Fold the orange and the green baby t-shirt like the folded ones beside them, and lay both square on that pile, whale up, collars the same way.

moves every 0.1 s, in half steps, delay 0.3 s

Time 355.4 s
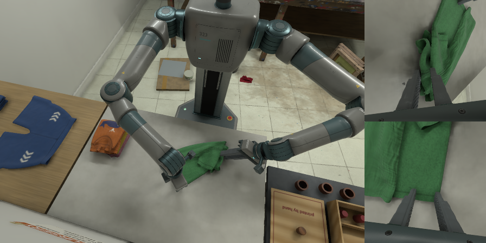C558 R490718306500600500549500413041e436643372 L545714337439576522428436526023e662639353

R498504501500500500497 L495500504
R498504501500500500492 L492500503500500500494
L491502504
R498504504500500500496 L491502504500500500497
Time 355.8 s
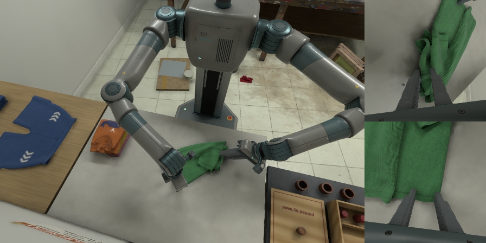C558 R490718306500600500549500413039e436643372 L545714337439576521428436526023e662639353

L491502504
R498504504500500500496 L491502504499500498497
L492502506e488496491
R500504503500500500496 L494500505500500500495e492494493
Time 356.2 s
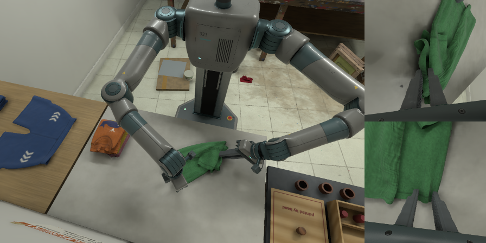C558 R490718306499600500549500413030e436643372 L544715337439576522428435526013e661640353

L495500504500500500495e494498495
R500504503500500500497 L497502502
hold
hold
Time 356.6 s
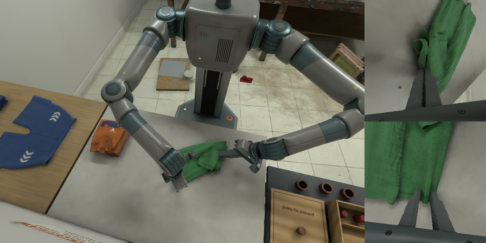C558 R490718306499600500549500413023e436643372 L542715338439577522428436526003e660639352

hold
R500504503500500497497 L498498501
hold
R498504504500500500496
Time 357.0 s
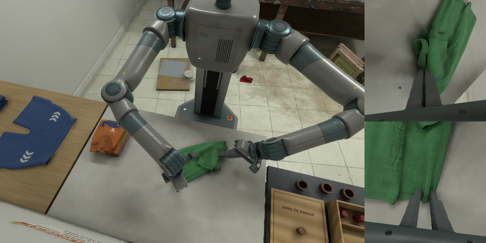C558 R490718306499600500549500413020e436643372 L542716338440577521428436526003e660639352

R498504504500500500500
hold
hold
R500504503500500500496
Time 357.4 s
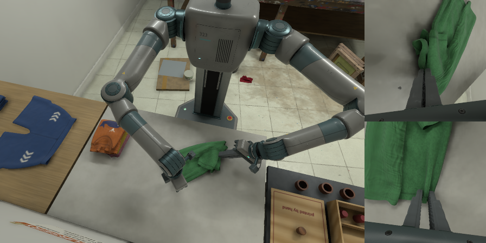C558 R490718306500600500549500413014e436643372 L542716338440577521428436526003e660639352

hold
hold
hold
R498504504500500500494
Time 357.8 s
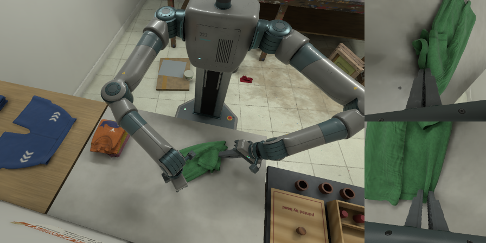C558 R490718306499600500549500413011e436643372 L542716338440577521428436526003e660639352

R498504504500500500494
hold
hold
hold
R498504504502500499490
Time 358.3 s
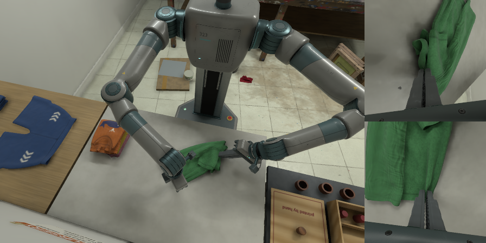C558 R490718306499600499549500413004e436643372 L542716338440577521428436526003e660639352

hold
hold
R500504503500500500500
hold
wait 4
